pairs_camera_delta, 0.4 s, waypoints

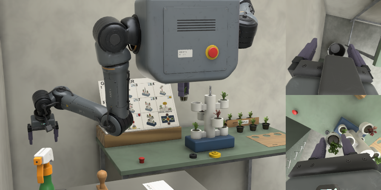R 201 -9 1826, 2 98 18, 50 -17 85, 46. L -431 193 1607, -13 81 57, 95 -7 32, 94. Base. Camera 624, -2 -98 -18

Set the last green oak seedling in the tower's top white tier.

R: position x=+37 y=-13 z=+13 rotation rx=-0.3 ry=-18.6 rz=-3.4 grip=-1 | L: position x=+0 y=+0 z=+1
